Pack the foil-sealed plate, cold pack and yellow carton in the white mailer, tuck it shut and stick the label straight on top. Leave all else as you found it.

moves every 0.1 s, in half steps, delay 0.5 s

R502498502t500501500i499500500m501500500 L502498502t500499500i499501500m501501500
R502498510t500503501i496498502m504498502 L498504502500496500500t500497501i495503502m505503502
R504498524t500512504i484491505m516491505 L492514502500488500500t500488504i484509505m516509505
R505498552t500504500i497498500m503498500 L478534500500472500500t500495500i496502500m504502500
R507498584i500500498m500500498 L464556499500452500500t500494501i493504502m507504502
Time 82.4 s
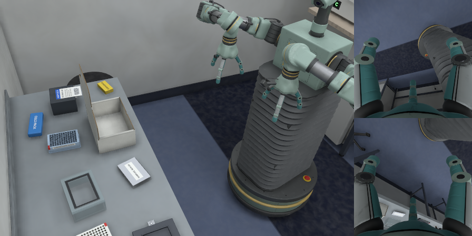C541 R566708572500600500558500418142t500418647i571541647m429541647e547666637 L615705508500600500442500582142t500582647i571459647m429459647e672664471

R508500614t500498498i504502497m496502497 L452574499500436500500t500487502i483510502m517510502
R510500634t500501499i500500498m500500498 L446584499500424500500t500500499i501499498m499499498
R512502642t500504499i498499499m502499499 L446584497500418500500t500501497
R514502642t500505499i497498499m503498499 L450580495498416500500t500504497i509495496m491495496
R514502630t500505500i496498500m504498500 L458566495498422502500t500491500i491506500m509506500
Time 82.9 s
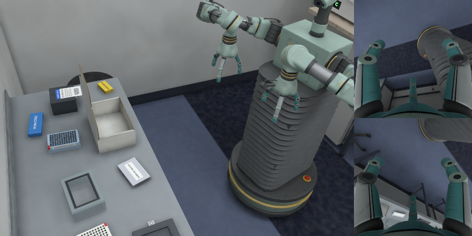C541 R567709576500600500558500418129t500426649i562536649m438536649e547667644 L613709508500600500435500576128t500574649i562464649m438464649e669667471

R514502614t500503500i496497500m504497500 L468552496498434502500t500498500i500500499m500500499
R513502588t500502500i496497500m504497500 L480534498500452502500i501499499m499499499
R509502560t500502500i496497500m504497500 L490518498500472500500t500504499
R506500534t500502500 L496506500500486500500
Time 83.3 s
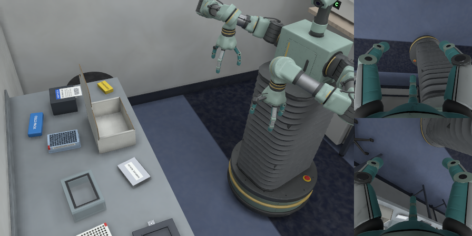C541 R567709598500600499557499418130t500427647i563537647m437537647e549669665 L604722507501600501410500543124t500571647i560465648m440465648e662678471

R504500516t500503500
Rt500501500i497499500m503499500
Rt500506501i489494501m511494501
Rt500502500i500501500m500501500
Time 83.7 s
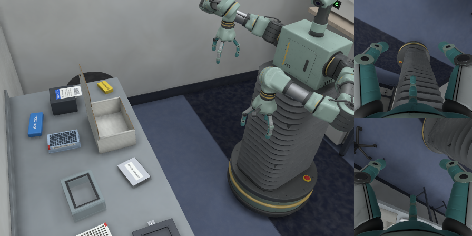C541 R569710615500600499558499418120t500431647i558533647m442533647e555672682 L599731507500600500400500509120t500568647i559466647m441466647e659684472

Ri502501500m498501500
hold
hold
R504496498 L504496500
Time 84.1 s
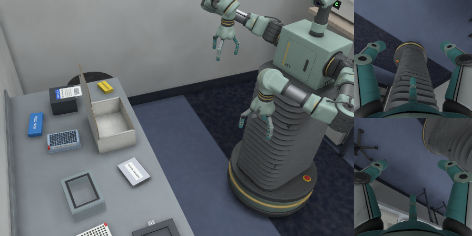C541 R569710619500600500557500418114t500434647i556532647m444532647e555673684 L598731507500600500400500505123t500569647i560465647m440465647e658684472

R504494498
hold
hold
L504498500
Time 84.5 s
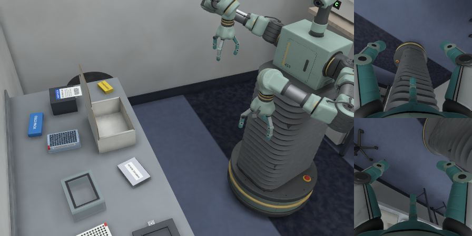C541 R569710619500600500558500418112t500436647i555532647m445532647e555673684 L598731507500600500400500505123t500569647i560465647m440465647e658684472

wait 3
B503498501
B508496502
B514493503
R498500500 B520490504
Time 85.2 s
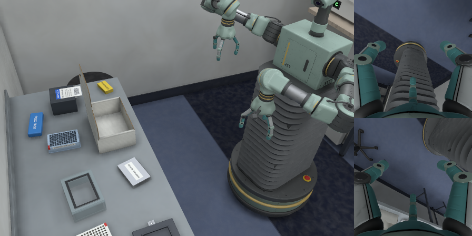C541 R569710618500600500558500418112t500436647i555532647m445532647e555672683 L599731507500600500400500505123t500569647i560465647m440465647e659684472

B526487505
B531485507
B536482508
L502496500 B540480509
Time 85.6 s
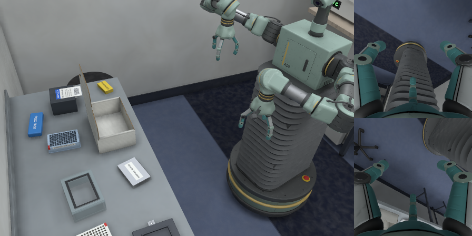C541 R567709617500600500558500418112t500436647i555532647m445532647e552672682 L597731506500600500400500505123t500569647i560465647m440465647e656684471

B544478510
B548476510
L502498500 B552474511
B554473512
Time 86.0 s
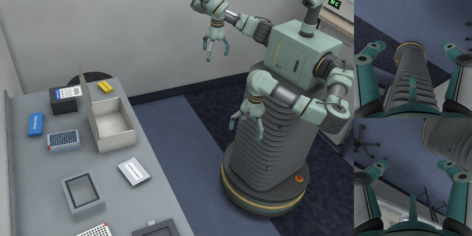C541 R552710613500600500559500420112t500436647i555532647m445532647e536672678 L584731502500600500400500503123t500569647i560465647m440465647e645684469

B557472513
B558471513
B560471513
B560470513
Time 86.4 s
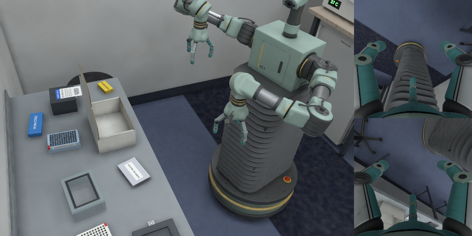C541 R533710607500600500561500421112t500436647i555532647m445532647e519672672 L568731497500600500400500500123t500569647i560465647m440465647e632684466

B561470513
B560470513
B560471513
B558471513
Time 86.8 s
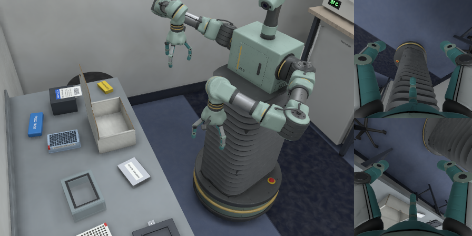C541 R507710598500600500564500424112t500436647i555532647m445532647e491672662 L545731489500600500400500496123t500569647i560465647m440465647e611684460

B556472512
B553474512
B550476511
B546477510
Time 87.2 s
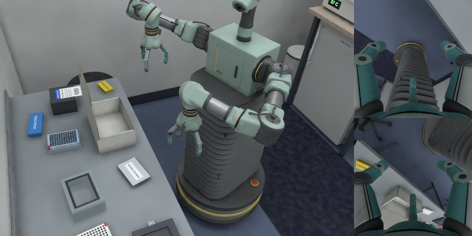C541 R475710585500600500568500426112t500436647i555532647m445532647e453672648 L519731478500600500400500492123t500569647i560465647m440465647e583684451

B542478509
B538481509
B534484507
B528486506
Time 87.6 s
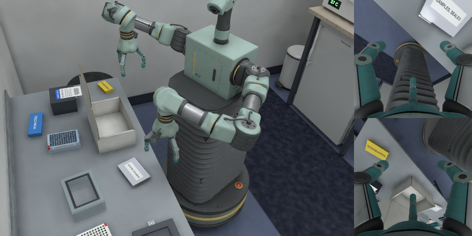C541 R451710574500600500570500429112t500436647i555532647m445532647e427672636 L499731468500600500401500489123t500569647i560465647m440465647e564684444

B523488505
B517491504
B512494503
B506497501
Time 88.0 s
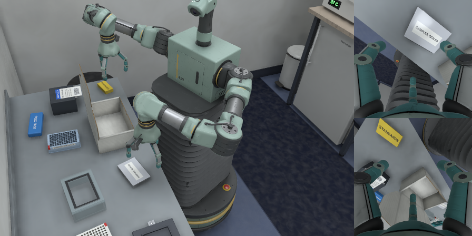C541 R434710566500600500572500431112t500436647i555532647m445532647e408672627 L484731461501600500401500486123t500569647i560465647m440465647e550684438

hold
hold
hold
hold
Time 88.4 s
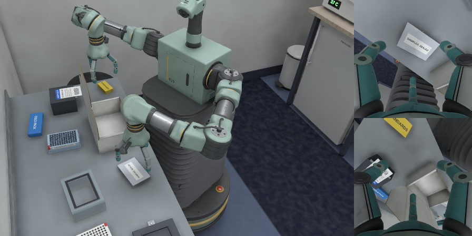C541 R426710562500600500573500431112t500436647i555532647m445532647e400672623 L477731458501600500401500485123t500569647i560465647m440465647e544684436

hold
hold
hold
hold
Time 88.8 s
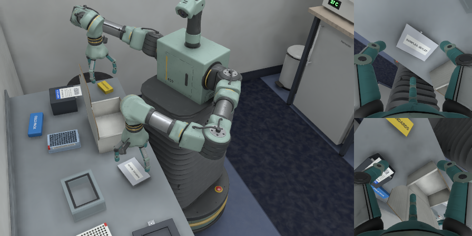C541 R426709561500600500573500431112t500436647i555532647m445532647e399672622 L477731457500600500401500485123t500569647i560465647m440465647e542684435

L502500500500490500500
L502502498500476500500
L500506498500454500500
L500508498500434500500
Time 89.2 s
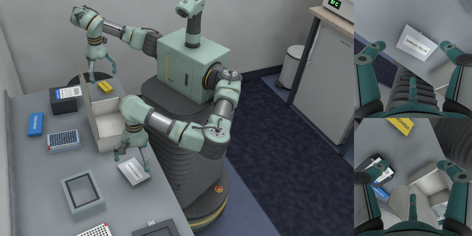C541 R425710561500600500573500431112t500436647i555532647m445532647e399672622 L477731457500600500401500485123t500569647i560465647m440465647e542684435

L500512498500416500500
L500512496500408502500
L502514496500404500500
L500512496500402500500
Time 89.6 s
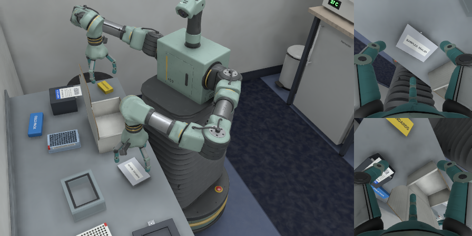C541 R426710561500600500573500431112t500436647i555532647m445532647e399672622 L477732457501600500403501474123t500569647i560465647m440465647e542685435

L502514496500402500500e494540502
L500514496498402500500e496536502
L500516496498402500500e496528502
L500512496500402500500e496520502
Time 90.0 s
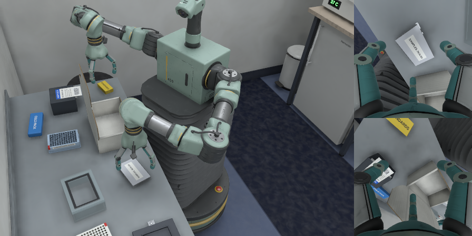C541 R425710561500600500573500431112t500436647i555532647m445532647e399672622 L476734457500600500422500437123t500569647i560465647m440465647e542688435

L500514496500402500500e496516502
L500514496500402500500e496514502
L500512496500404500500e502510500
L500512496500410500500e498512502
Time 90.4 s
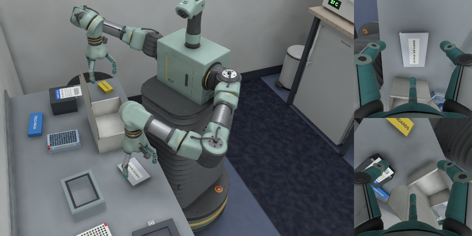C541 R425710561500600500573500431112t500436647i555532647m445532647e399672622 L476737456500600500473500404123t500569647i560465647m440465647e541695436

L502510496500426500500e502508500
L502506498500446500500
Le498494500
L502500500500486500500
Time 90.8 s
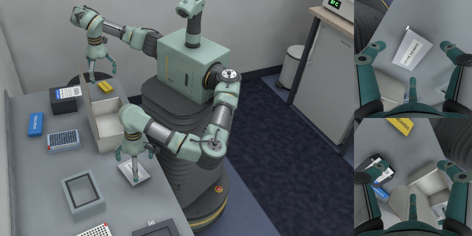C541 R426710561500600500573500431112t500436647i555532647m445532647e399673622 L476739455500600500521500402123t500569647i560465647m440465647e541697436

hold
hold
hold
hold
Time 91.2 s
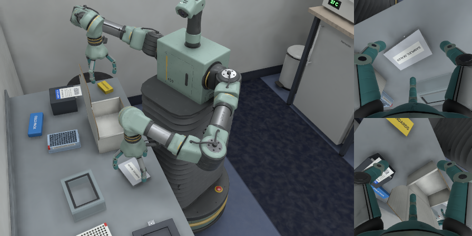C541 R426710561500600500573500431112t500436647i555532647m445532647e399672622 L475741454500600500558500418123t500569647i560465647m440465647e541698436

L502510502
L502524502
L502544502
L502556502
L502552502500498502500
L502538502
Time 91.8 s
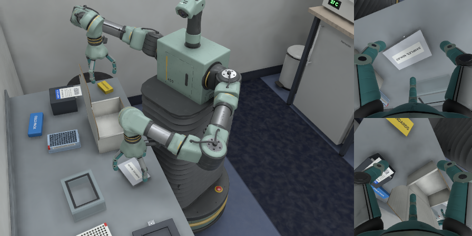C541 R426710561500600500573500431112t500436647i555532647m445532647e399672622 L475741454500600500561500420123t500569647i560465647m440465647e541697436

L502520500
hold
hold
Lt500494500i497502500m503502500
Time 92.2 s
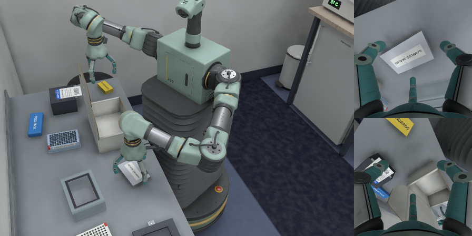C541 R426710561500600500573500431112t500436647i555532647m445532647e399672622 L475747455500600500560500420123t500569647i560465647m440465647e542701436

Lt500486500i490506500m510506500
Li490506500m510506500
Lt500492500i490506500m510506500
Li490506500m510506500
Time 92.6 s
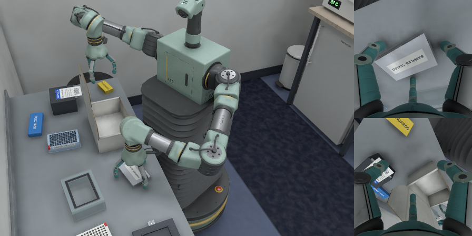C541 R426710561500600500573500431112t500436647i555532647m445532647e399672622 L475752455500600500561500421123t500569647i560465647m440465647e542705436

Lt500498500i496503500m504503500
Lt500496500i501500500m499500500
Lt500503500i496501500m504501500
Lt500499500i490505499m510505499
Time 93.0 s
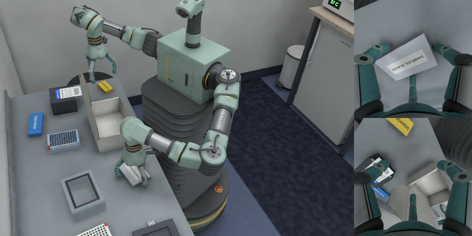C541 R426710561500600500573500431112t500436647i555532647m445532647e399672622 L475752455500600500561500421099t500556647i551471647m450471647e542705436

Lt500495500i484509499m516509499
Lt500492500i484509498m516509498
Li484507499m516507499
hold
